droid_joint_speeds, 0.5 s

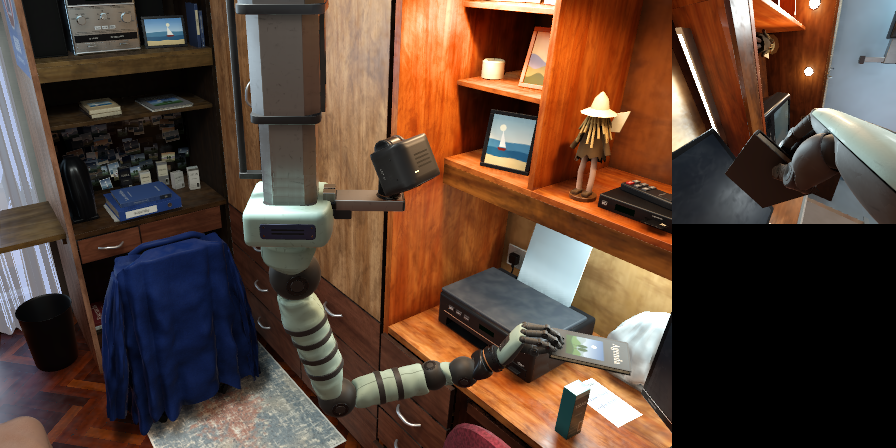R joints -11 9 98 18 22 -17, 612 27 314, 96 -29 2, 2 15 99, 6, tips 15 36 124, 21 58 126, 5 56 125, -11 53 121, -29 52 110. Torso joints 255. Base. Camera 132 -1081 1146, -3 90 -43, 100 4 0

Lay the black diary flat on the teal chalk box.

[-0.28, 0.17, -0.81, 0.42, 0.60, 0.26, 1.00, 0.000, 0.000, 0.000, 0.000, 0.000, 0.000, 0.000, 0.000, 0.000, 0.000, 0.000, 0.000, 0.000, 0.000, 0.000, 0.000, 0.000, 0.000, 0.000]
